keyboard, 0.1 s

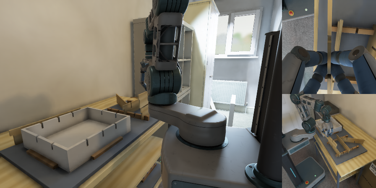R 51 167 808, 1 100 0, -33 0 95, 6, tips 0 -12 156, 13 0 156, 0 13 156, -12 0 156. Base. Camera 1189, 0 23 97, 100 1 0

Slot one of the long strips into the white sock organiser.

> a21 r1 s5 q9 x6
